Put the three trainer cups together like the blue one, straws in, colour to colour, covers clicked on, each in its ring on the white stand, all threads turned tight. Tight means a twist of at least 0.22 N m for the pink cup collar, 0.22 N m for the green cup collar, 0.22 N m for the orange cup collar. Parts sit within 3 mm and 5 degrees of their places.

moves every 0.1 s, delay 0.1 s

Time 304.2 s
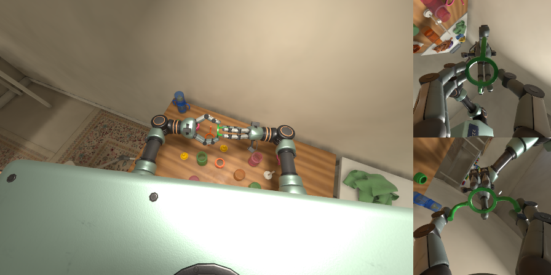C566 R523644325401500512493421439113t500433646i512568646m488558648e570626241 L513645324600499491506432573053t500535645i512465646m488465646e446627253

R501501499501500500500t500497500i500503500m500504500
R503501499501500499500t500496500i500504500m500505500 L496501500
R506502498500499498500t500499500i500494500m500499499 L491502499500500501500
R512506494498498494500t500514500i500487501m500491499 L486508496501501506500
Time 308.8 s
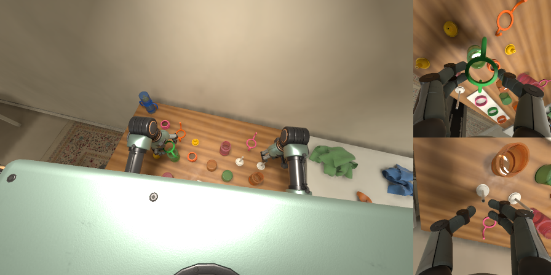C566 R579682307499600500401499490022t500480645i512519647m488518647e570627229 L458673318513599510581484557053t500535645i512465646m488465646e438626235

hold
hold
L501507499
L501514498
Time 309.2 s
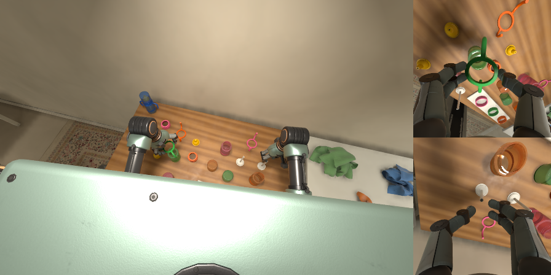C566 R580682307500600500401500490022t500480645i512519647m488518647e572627228 L458674318513599510581483557053t500535645i512465646m488465646e440626234

L501520498
L499523498500499500500
L499522499
L499518499
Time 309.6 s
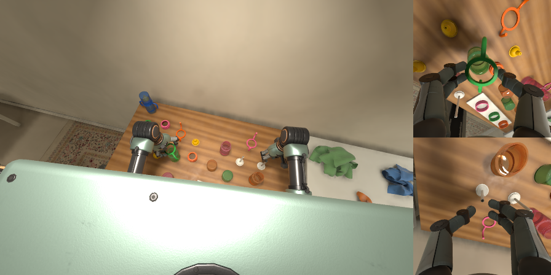C566 R579682307500600500401500490022t500480645i512519647m488518647e571627228 L458683318513599509580484558053t500535645i512465646m488465646e440626234

L500510499
hold
hold
hold
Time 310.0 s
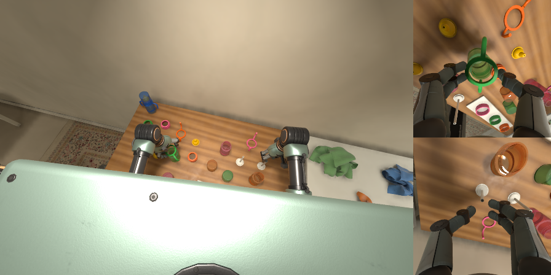C566 R579682307500600500401500490022t500480645i512519647m488518647e571627228 L458685318513599510580484557053t500535645i512465646m488465646e440626233

hold
hold
L500502499499500502500
L501504498499500503500
L502505498499500503500
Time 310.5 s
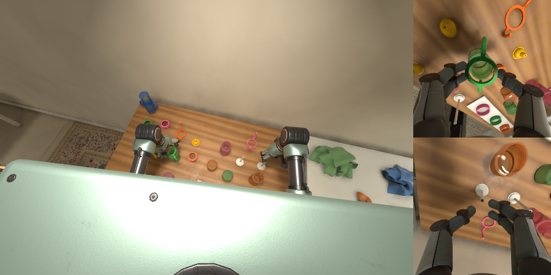C566 R579682307500600500401500490022t500480645i512519647m488518647e571627228 L458686318511599509581486558053t500535645i512465646m488465646e442626234

L501505499
L501504500
L502503501
L502502501499500502500
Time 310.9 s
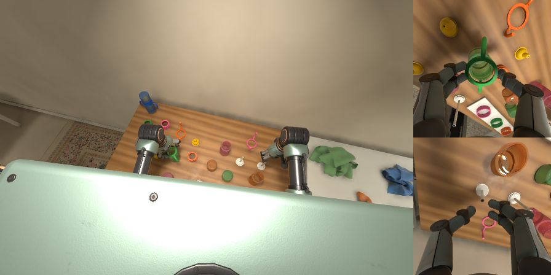C566 R579682307500600500401500490022t500480645i512519647m488518647e571627228 L459687318510599508581488558053t500535645i512465646m488465646e444626234

L501502501497500505500
L502503500495500507500
L502503500495500508500
L501504500495500507500
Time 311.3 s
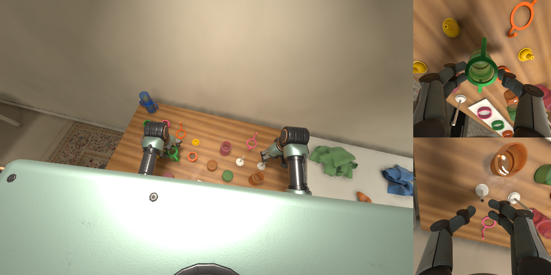C566 R579682307500600500401500490022t500480645i512519647m488518647e571627228 L459688318502600503581497558053t500535645i512465646m488465646e448627237

L500505499497500504500
L499506499
L498507498
L499507498500500500500
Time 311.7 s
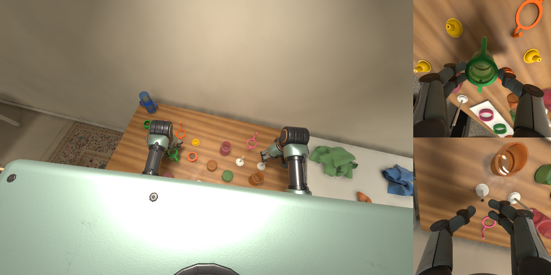C566 R579682307500600500401500490022t500480645i512519647m488518647e571627228 L459690318497600499581503558053t500535645i512465646m488465646e452627240

L500507499
L500507500
L500507500
L500505499
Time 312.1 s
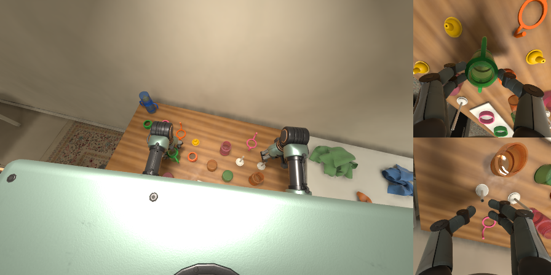C566 R579682307500600500401500490022t500480645i512519647m488518647e571627228 L459693318497600499581503558053t500535645i512465646m488465646e452627240

hold
hold
hold
hold
R500503499
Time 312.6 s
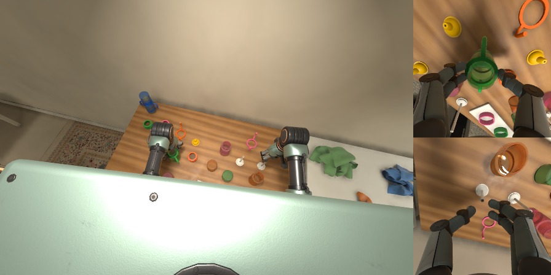C566 R579682307500600500401500490022t500480645i512519647m488518647e571627228 L459694318497600499581503558053t500535645i512465646m488465646e452627240

R500506499
R499514498
R499521498
R499530499
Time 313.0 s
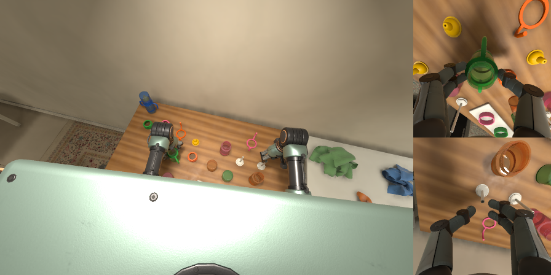C566 R579686307500600500401500490022t500480645i512519647m488518647e571627228 L459694318497600499581503558053t500535645i512465646m488465646e452627240

R499536500
R500539499
R500537499
R500528499
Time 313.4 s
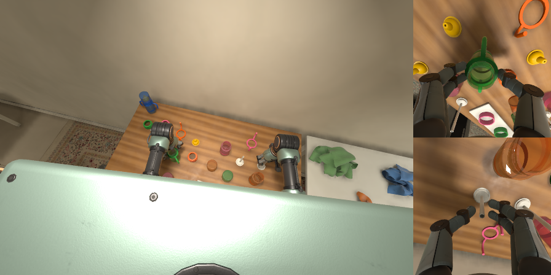C566 R579699307500600499401500490022t500480645i512519647m488518647e570627230 L459694318497600499581503558053t500535645i512465646m488465646e452627240

R500519499
R500509499
hold
hold
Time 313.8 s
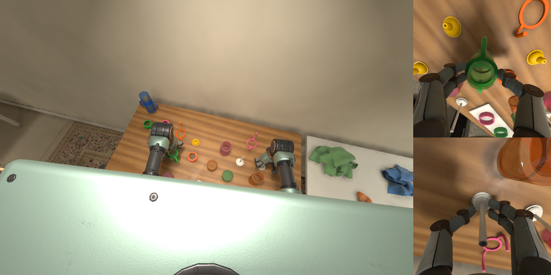C566 R579707307500600500401500490022t500480645i512519647m488518647e569627232 L459694318497600499581503558053t500535645i512465646m488465646e452627240

R499501500
R499502500t500504500i500496500m500495500
R499503500501500499500t500505500i500495500
Rt500505500i500495500m500494500
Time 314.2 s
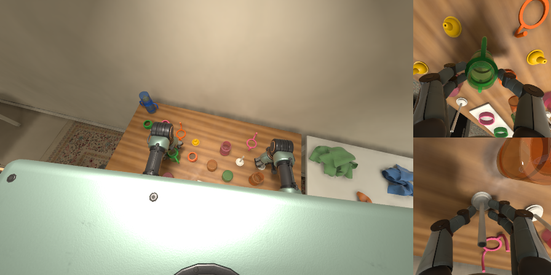C566 R579708307500600500401500490016t500483645i512516647m488516647e569627232 L459694318497600499581503558053t500535645i512465646m488465646e452627240

Rt500505500i500495500m500494500
R500501500t500505500i500495500m500494500
Rt500505500i500495500m500494500
Rt500505500i500495500m500494500
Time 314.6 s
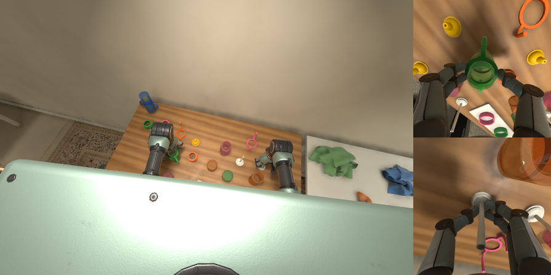C566 R579708307501600500401501490004t500489645i512511647m488509647e569627232 L459694318497600499581503558053t500535645i512465646m488465646e452627240

Rt500505500i500495500m500495500
Rt500501499i500499499m500499499
Rt500503498i500496498m500498498
Rt500505497i500495497m500497498
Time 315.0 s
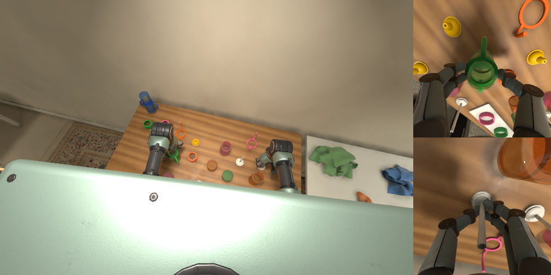C566 R579708307501600500401501490000t500490646i512510647m488505647e569627232 L459694318497600499581503558053t500535645i512465646m488465646e452627240

R499500499i500495498 Lt500490498i500508499m500508499
R499497499500500501500 Lt500496500i500503500m500503500
R497492500500501503500 Lt500501500i500499500m500499500
R493483503501502508500 L499498499t500502500i500498500m500498500
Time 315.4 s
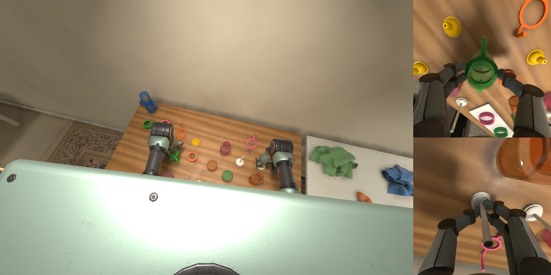C566 R579707307499600500401499490000t500492645i512509647m488503645e569627231 L459694318497600499581503558054t500536646i512465646m488465647e452627240

R487474506501503514500 L499494499t500503500i500497500m500497500
R481465508501504522500 L499489499t500504500i500496500m500496500
R475458510502505528500 L500484500t500506500i500495500m500495500
R473453510502504531500 L499479500499500496500t500504500
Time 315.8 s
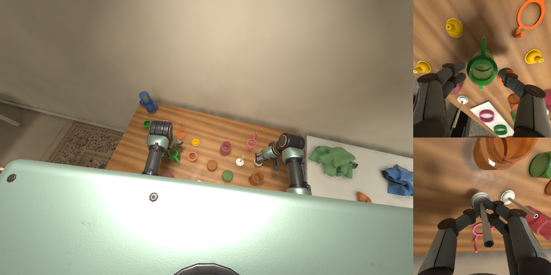C566 R572694310475597503403475495000t500492645i512509647m488503645e574626231 L459690318497600499581503558061t500540646i512462646m488461646e452627240

R471451508501502532500 L499476500498500492500t500495500i500504500m500504500
R466453507501500532500 L502475500497501486500t500495500i500504500m500504500
R461459507501499531500 L509476499496502480500t500497500i500503500m500503500
R455465509501499532500 L521479498494503474500t500497500i500502500m500502500
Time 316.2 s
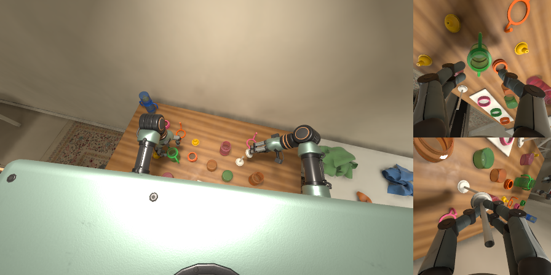C566 R557674314435576505424435496000t500492645i512509647m488503645e584624232 L460679318512599496582492557058t500538646i512463646m488462647e445627241

R451469511502500533500 L533483497492504470500t500492499i500506500m500506500
R450468514503502534500 L545486496491503466500t500497500i500502500m500502500
R453468515503503534500 L552487498491501463500t500501500m500501500
R459468514502503532500 L554483500490498461500t500503500
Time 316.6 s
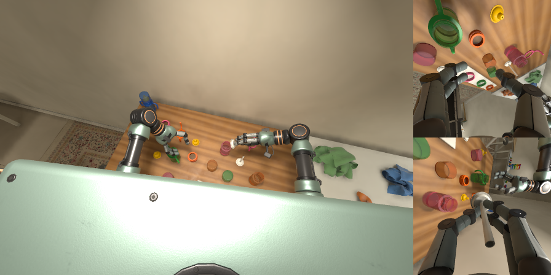C566 R534657320405532508468405494000t500492645i512509647m488503645e578625238 L480671317558579483572460557051t500534645i512466647m488465647e435626248

R467471513502502527500 L550476504490496462500
R477479509502502519500 L542470508490494462500
R486486506502502513500 L536466512490493462500
R494493502 L527466514491492466500
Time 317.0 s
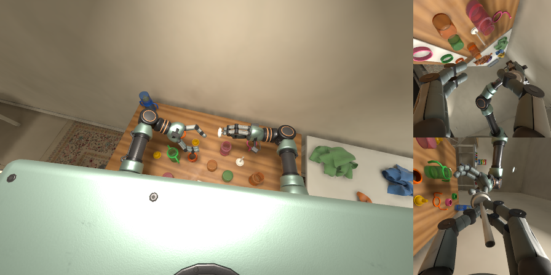C566 R524647324401503511496400493000t500492645i512509647m488503645e571626241 L497659319589540480543439567054t500536645i512465646m488465647e437626252

R498498500500500502500 L519470513492492472500
L512478511494494480500
L506485508496496487500
Rt500503499i500494498 L502493504498497493500
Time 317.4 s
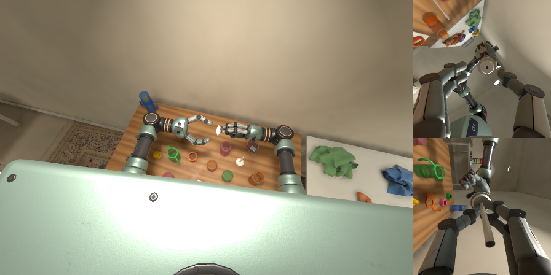C566 R523645325401500512500400492000t500492645i512509647m488503645e570626242 L505646326599502487512437577054t500536645i512465646m488465647e440626256

hold
L500501498
hold
hold
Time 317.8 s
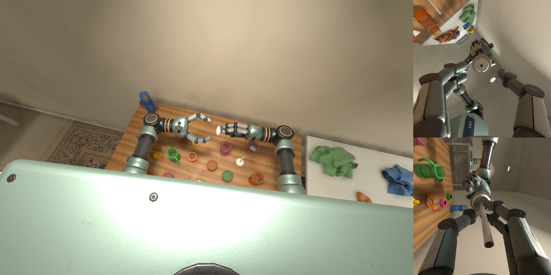C566 R523645325401500512499400492000t500491645i512509647m488503645e570626242 L505645326599500488509437577054t500536645i512465646m488465647e440626256

hold
hold
L501501498
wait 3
L502501499500501499500
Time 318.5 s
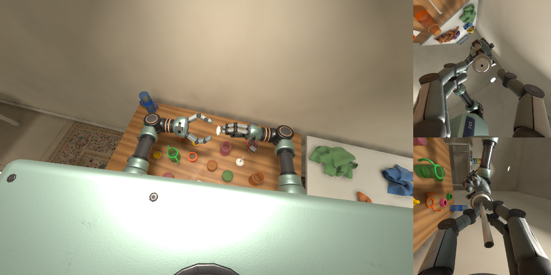C566 R523645325401500512499400492000t500491645i512509647m488503645e570626242 L505646326599500488509437577054t500536645i512465646m488465647e440626256

L504502500500502498500
L508502500500503496500
L512503499500503495500
L515502498499503495500
